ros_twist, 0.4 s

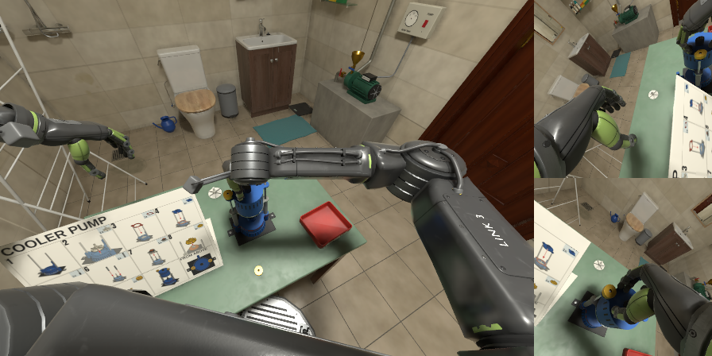R 381 161 242, 0 0 -100, 81 58 0, 35, tips 15 21 125, 24 71 126, 6 71 125, -10 40 66, -22 39 60. L 334 446 340, 0 0 -100, -97 25 0, 60, tips 15 -9 125, 21 -85 126, 4 -84 125, -12 -85 122, -27 -87 109. Base. Head 11 50. Camera 97 18 662, 63 12 -77, 19 -98 0

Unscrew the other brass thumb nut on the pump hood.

right_twist: {linear: {x: -0.066, y: 0.066, z: -0.002}, angular: {x: -0.01, y: 0.00, z: 0.00}}
right_gripper: {position: 0.033}
right_thumb: {thumb_x: 0.000, thumb_y: 0.000, thumb_z: 0.000}
right_index: {index_x: 0.000, index_y: 0.000, index_z: 0.000}
right_middle: {middle_x: 0.000, middle_y: 0.000, middle_z: 0.000}
right_ring: {ring_x: 0.000, ring_y: 0.000, ring_z: 0.000}
right_little: {little_x: 0.000, little_y: 0.000, little_z: 0.000}
left_twist: {linear: {x: 0.002, y: 0.006, z: -0.003}, angular: {x: -0.01, y: 0.00, z: 0.00}}
left_gripper: {position: 0.060}
left_thumb: {thumb_x: 0.000, thumb_y: 0.000, thumb_z: 0.000}
left_index: {index_x: 0.000, index_y: 0.000, index_z: 0.000}
left_middle: {middle_x: 0.000, middle_y: 0.000, middle_z: 0.000}
left_ring: {ring_x: 0.000, ring_y: 0.000, ring_z: 0.000}
left_little: {little_x: 0.000, little_y: 0.000, little_z: 0.000}
cmd_vel: {linear: {x: 0.001, y: -0.001}, angular: {z: -0.003}}
head: {pan: 0.00, tilt: 0.00}
